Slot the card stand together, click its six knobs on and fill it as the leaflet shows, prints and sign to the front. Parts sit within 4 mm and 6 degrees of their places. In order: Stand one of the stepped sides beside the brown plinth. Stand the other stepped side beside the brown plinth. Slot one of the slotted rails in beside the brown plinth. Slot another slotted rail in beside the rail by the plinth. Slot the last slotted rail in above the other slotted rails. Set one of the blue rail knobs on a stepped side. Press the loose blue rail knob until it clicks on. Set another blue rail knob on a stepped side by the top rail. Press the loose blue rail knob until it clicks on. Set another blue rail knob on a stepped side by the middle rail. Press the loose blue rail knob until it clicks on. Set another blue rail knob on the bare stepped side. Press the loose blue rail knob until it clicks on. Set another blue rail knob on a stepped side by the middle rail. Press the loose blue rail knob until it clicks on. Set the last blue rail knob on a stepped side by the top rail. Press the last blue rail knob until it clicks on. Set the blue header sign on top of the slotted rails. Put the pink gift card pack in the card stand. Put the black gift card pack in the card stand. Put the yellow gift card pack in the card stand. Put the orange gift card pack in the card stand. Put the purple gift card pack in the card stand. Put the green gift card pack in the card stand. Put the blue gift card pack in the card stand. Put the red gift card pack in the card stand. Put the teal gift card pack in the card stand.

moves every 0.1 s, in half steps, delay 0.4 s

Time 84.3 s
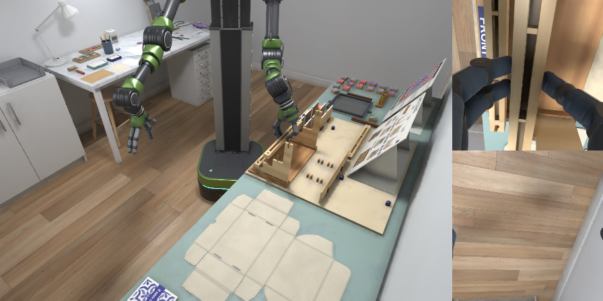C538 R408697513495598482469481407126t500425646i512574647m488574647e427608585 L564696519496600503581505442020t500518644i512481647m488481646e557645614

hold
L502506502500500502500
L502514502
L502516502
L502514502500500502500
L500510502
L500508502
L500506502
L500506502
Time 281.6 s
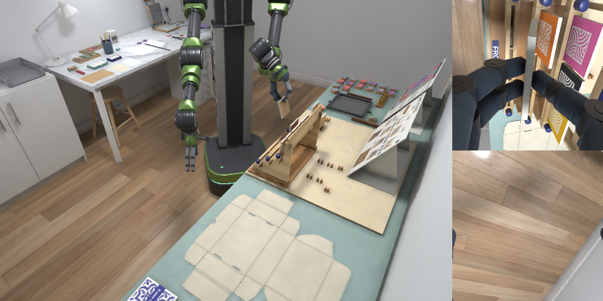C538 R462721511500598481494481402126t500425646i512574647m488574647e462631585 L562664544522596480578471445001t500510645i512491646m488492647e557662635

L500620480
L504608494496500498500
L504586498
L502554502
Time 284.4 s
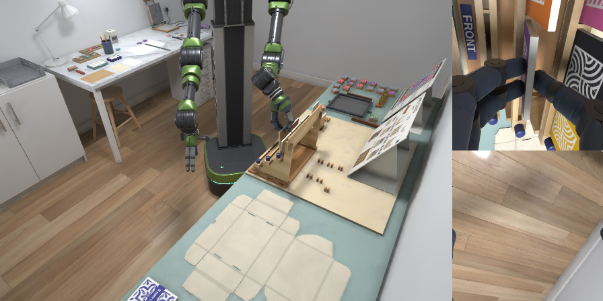C538 R462721511500598481494481402126t500425646i512574647m488574647e462631585 L562688521517597483578476443001t500511645i512492646m488492647e559654625

hold
Li500505498m500507497
L502500502500500500500
Lt500492497i500504499m500505498
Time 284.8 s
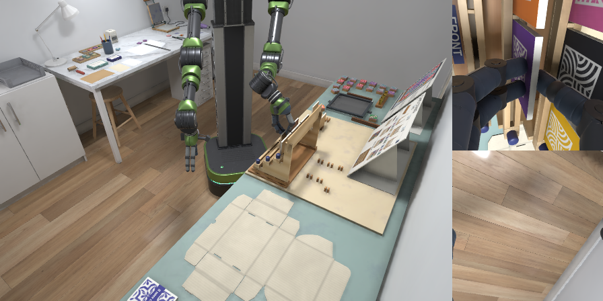C538 R462721511500598481494481402126t500425646i512574647m488574647e462631585 L564689519524595481577470443002t500512646i512492646m488493646e558653623

Lt500497499i500501500m500502500
Lt500501500i500499500m500499500
Lt500502500i500498500m500498500
Lt500503500i500496500m500497500
Lt500504499i500495500m500495500
Li500495500m500494500
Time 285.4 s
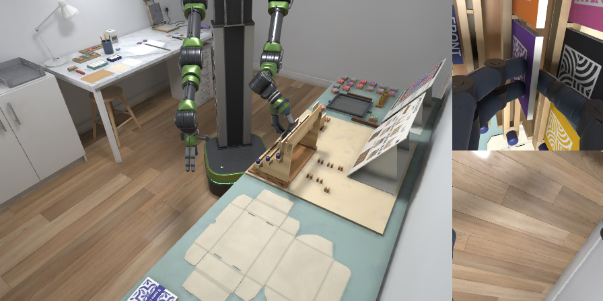C538 R462721511500598481494481402126t500425646i512574647m488574647e462631585 L564689519524595481576469443003t500512646i512492646m488492647e557653623

Lt500501499
L502492504
L505470508m500499500
L507444517500500502500
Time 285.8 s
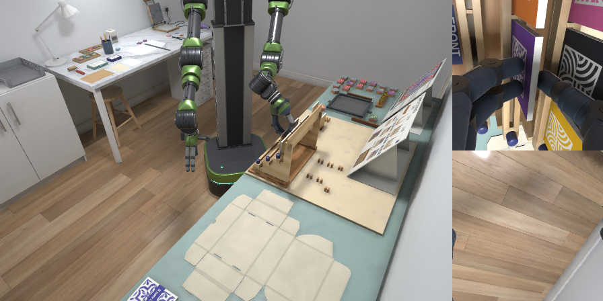C538 R462721511500598481494481402126t500425646i512574647m488574647e462631585 L564690519524595481576469443011t500516646i512488646m488489646e557653623

L520434549500500506500
L535442584503500510500
L547466615503502514500
L555488632503502516500
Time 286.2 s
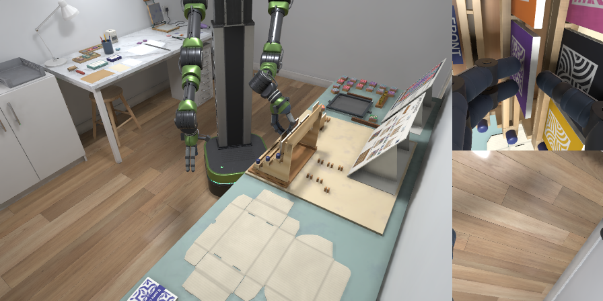C538 R462721511500598481494481402126t500425646i512574647m488574647e462631585 L564688519524595481576469443014t500517645i512485646m488485646e557653623

L561506638503502516500
L565516637503500516500
L575522632503500516500
L584524626503500516500
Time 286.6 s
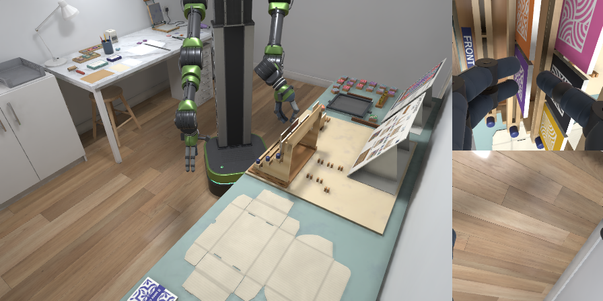C538 R462721511500598481494481402126t500425646i512574647m488574647e462631585 L569679531519596481578474443014t500517645i512485646m488485646e560659630

L597526613503500516500
L608526602503500516500
L619526587503500516500
L626528576503500516500
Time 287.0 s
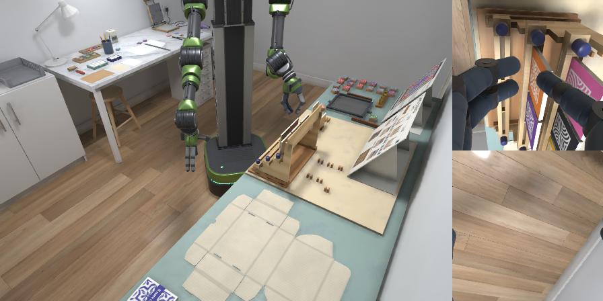C538 R462721511500598481494481402126t500425646i512574647m488574647e462631585 L579682552510598482579481442014t500517645i512485646m488485646e567669647

L632532568503500516500
L631538564503500516500
L619546557501500514500
L602556548501500512500
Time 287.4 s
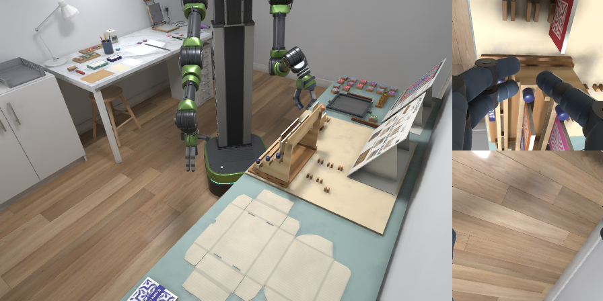C538 R462721511500598481494481402126t500425646i512574647m488574647e462631585 L596686568502599484580489442014t500517645i512485646m488485646e574674661

L575560536
L550556524500498504500
L527540514
L513522507
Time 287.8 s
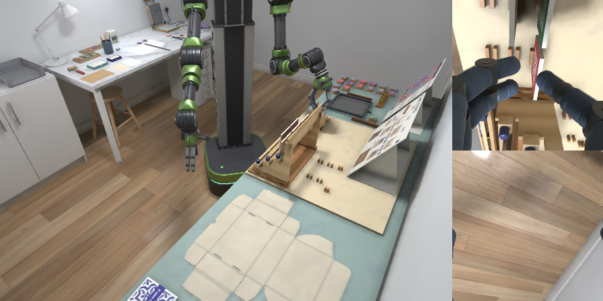C538 R462721511500598481494481402126t500425646i512574647m488574647e462631585 L615693577493599486581497441014t500517645i512485646m488485646e578675668

L504508504500500500500
hold
hold
hold
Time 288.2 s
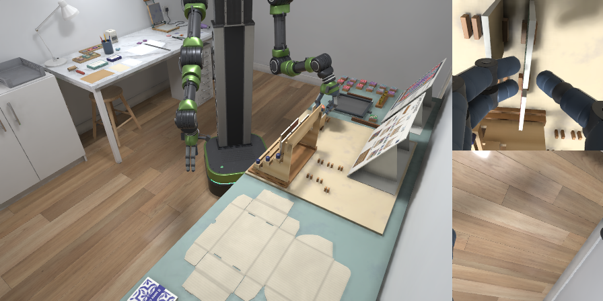C538 R462721511500598481494481402126t500425646i512574647m488574647e462631585 L623701580490598486581500442014t500517645i512485646m488485646e579676671

hold
hold
L498498500
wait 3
L498512502
L496526502
L496536502
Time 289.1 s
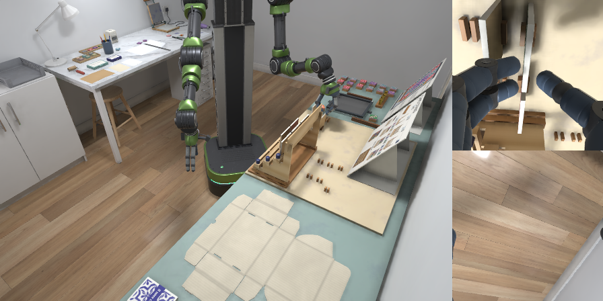C538 R462721511500598481494481402126t500425646i512574647m488574647e462631585 L624701580490598486581500442014t500517645i512485646m488485646e579676672

L498536502
L498532502
L500524502
L500516502
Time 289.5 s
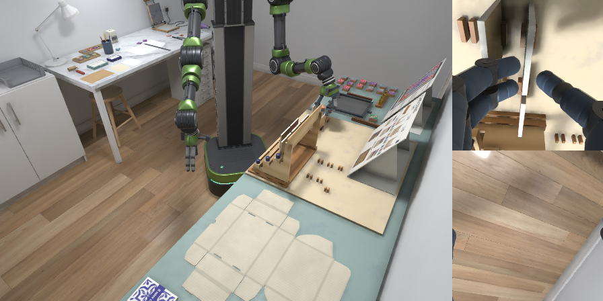C538 R462721511500598481494481402126t500425646i512574647m488574647e462631585 L623704580490598486581500442014t500517645i512485646m488485646e578676672

L500508502
hold
hold
hold
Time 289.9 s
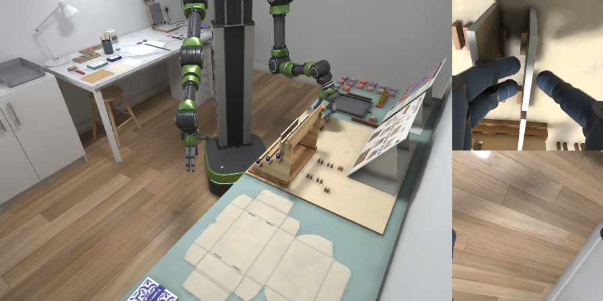C538 R462721511500598481494481402126t500425646i512574647m488574647e462631585 L623709580490599486581500442014t500517645i512485646m488485646e578676674

Lt500496500i500503500m500504500
Li500504500m500505500
Lt500496500
Lt500495500i500504500m500505500
Li500504500m500505500
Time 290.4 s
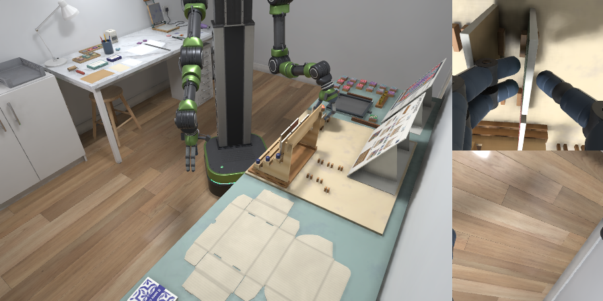C538 R462721511500598481494481402126t500425646i512574647m488574647e462631585 L623709580490598486581500442014t500517645i512485646m488485646e577676674

Lt500495500i500504500m500505500
Lt500501500i500502501m500500499
Lt500496498i500501499m500503498
Lt500493497i500504498m500506498
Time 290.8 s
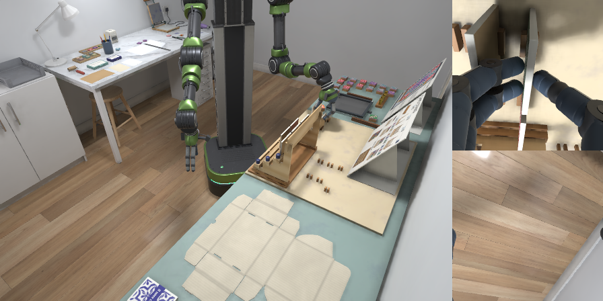C538 R462721511500598481494481402126t500425646i512574647m488574647e462631585 L623709580490598486581500442006t500512645i512489646m488490647e577676674

Lt500490496i500505497m500507497
Li500506497
Lm500507497
hold
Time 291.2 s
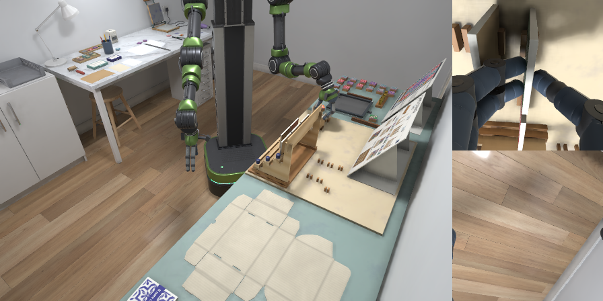C538 R462721511500598481494481402126t500425646i512574647m488574647e462631585 L623709580490598486581500442003t500511646i512491647m488491647e577676674

L500496502
L500490502
L500466502
L500438500
